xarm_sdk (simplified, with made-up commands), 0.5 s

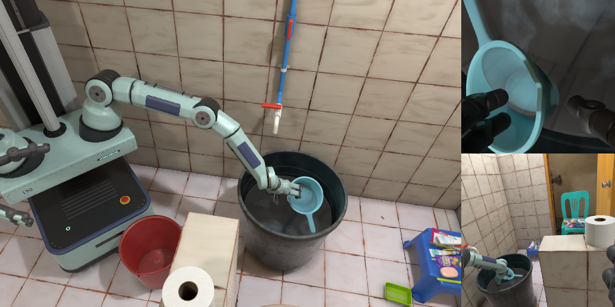R 559 -104 991, 50 85 -19, 82 -53 -21, 152, tips 0 -92 177, 15 90 178, -15 90 178. L 599 771 304, 0 57 -82, -72 -57 -39, 67, tips 0 46 177, 15 -44 178, -15 -44 178. Camera 1227 -21 1644, -54 40 -74, 58 82 1
right.set_servo_cartesian([558.8, -103.8, 991.3, -132.1, -73.6, 10.5])
right.set_gripper_position(850)
right.move_thumb(0.0, -91.8, 176.7)
right.move_index(15.2, 90.1, 178.2)
right.move_middle(-15.2, 90.1, 178.2)
left.set_servo_cartesian([599.3, 770.8, 304.3, -154.9, 24.4, -40.9])
left.set_gripper_position(374)
left.move_thumb(0.0, 45.5, 176.8)
left.move_index(15.2, -44.0, 178.3)
left.move_middle(-15.2, -44.0, 178.3)

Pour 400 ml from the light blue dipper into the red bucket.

right.set_servo_cartesian([558.9, -103.9, 991.1, -132.0, -73.6, 10.4])
left.set_servo_cartesian([568.9, 783.6, 252.9, -154.4, 24.2, -41.1])
left.set_gripper_position(376)
left.move_thumb(0.0, 45.6, 177.0)
left.move_index(15.2, -44.3, 178.4)
left.move_middle(-15.2, -44.3, 178.4)
